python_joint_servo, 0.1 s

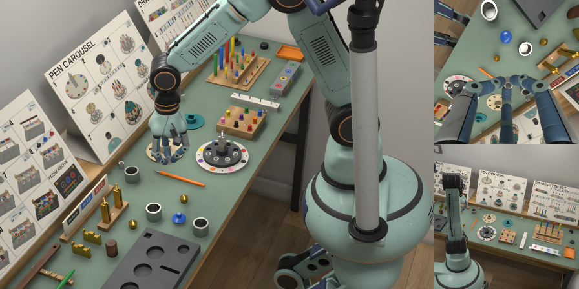R joints -14 13 113 -3 44 13, 404 106 157, 1 1 -100, 100 5 1, 9, tips 0 -11 146, 13 7 146, -11 6 146. Torso joints 248. Base. Camera -34 1311 1187, 20 -77 -61, -97 -25 0
arm.servo_j([-0.248, 0.224, 1.977, -0.046, 0.773, 0.230])
arm.gripper.move(0.009)
arm.move_thumb(0.000, -0.011, 0.146)
arm.move_index(0.013, 0.007, 0.146)
arm.move_middle(-0.011, 0.006, 0.146)
torso.move(0.248)
base.move(0.000, 0.000, 0.000)

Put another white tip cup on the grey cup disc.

arm.servo_j([-0.147, 0.155, 2.083, -0.036, 0.741, 0.072])
arm.gripper.move(0.000)
arm.move_thumb(0.000, -0.004, 0.142)
arm.move_index(0.002, 0.002, 0.140)
arm.move_middle(0.000, 0.001, 0.141)
